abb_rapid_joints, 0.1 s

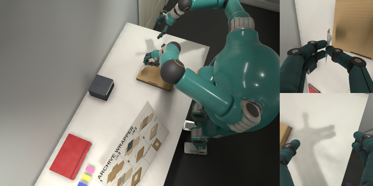R joints 3 70 11 125 62 -71 112, 433 -401 137, 55 9 -83, 17 -99 0, 105, tips 0 -62 145, 12 60 147, -12 60 147. L joints 127 16 -109 99 -110 55 -71, 460 -130 151, 54 -13 -83, -81 19 -56, 0, tips 0 7 144, 12 -7 146, -12 -6 146. Torso joints 468. Base. Camera 367 592 1239, 9 -43 -90, -99 -17 -2
T_ROB_R: MoveAbsJ [3.4,69.8,11.0,124.7,62.0,-70.7,111.6], vmax, fine, tool0;
T_ROB_R: g_MoveTo 105.2;
T_ROB_R: Set_thumb [0.0,-61.9,145.4];
T_ROB_R: Set_index [11.5,60.5,146.9];
T_ROB_R: Set_middle [-11.5,60.2,147.0];
T_ROB_L: MoveAbsJ [127.1,15.6,-108.7,99.1,-110.2,55.4,-71.4], vmax, fine, tool0;
T_ROB_L: g_MoveTo 0.0;
T_ROB_L: Set_thumb [0.0,6.8,144.1];
T_ROB_L: Set_index [11.5,-6.6,145.8];
T_ROB_L: Set_middle [-11.5,-6.4,146.0];
Set_torso [468.2];
Set_base [0.0,0.0,0.0];

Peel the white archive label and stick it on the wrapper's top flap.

T_ROB_R: MoveAbsJ [3.4,69.8,11.0,124.7,62.0,-70.7,111.5], vmax, fine, tool0;
T_ROB_R: g_MoveTo 105.7;
T_ROB_R: Set_thumb [0.0,-62.2,145.4];
T_ROB_R: Set_index [11.5,61.0,146.8];
T_ROB_R: Set_middle [-11.5,60.6,146.9];
T_ROB_L: MoveAbsJ [128.4,10.0,-106.9,100.4,-112.5,59.5,-63.9], vmax, fine, tool0;
T_ROB_L: Set_thumb [0.0,2.4,142.0];
T_ROB_L: Set_index [11.5,-2.5,143.9];
T_ROB_L: Set_middle [-11.5,-2.6,144.2];
